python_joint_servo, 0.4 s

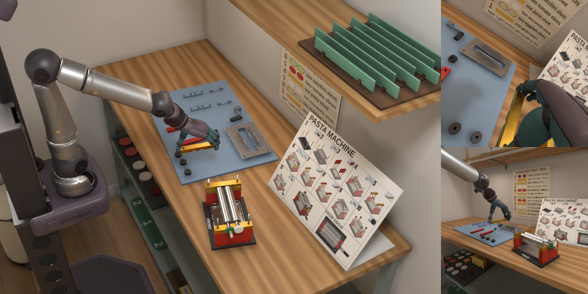R joints -26 -1 -44 119 12 26 -16, 462 -93 149, -1 4 -100, 98 -18 -1, 96, tips 14 -17 121, 22 111 122, 4 110 124, -12 106 121, -28 104 103. Torso joints 618. Base. Camera -47 -1334 1290, 33 68 -65, 90 -44 -1
arm.servo_j([-0.452, -0.017, -0.763, 2.079, 0.217, 0.458, -0.282])
arm.gripper.move(0.096)
arm.move_thumb(0.014, -0.017, 0.121)
arm.move_index(0.022, 0.111, 0.122)
arm.move_middle(0.004, 0.110, 0.124)
arm.move_ring(-0.012, 0.106, 0.121)
arm.move_little(-0.028, 0.104, 0.103)
torso.move(0.618)
base.move(0.000, 0.000, 0.000)

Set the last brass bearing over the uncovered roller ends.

arm.servo_j([-0.206, 0.114, -0.899, 1.915, 0.635, 0.678, -0.839])
arm.move_thumb(0.015, -0.004, 0.124)
arm.move_index(0.021, 0.101, 0.125)
arm.move_middle(0.004, 0.104, 0.124)
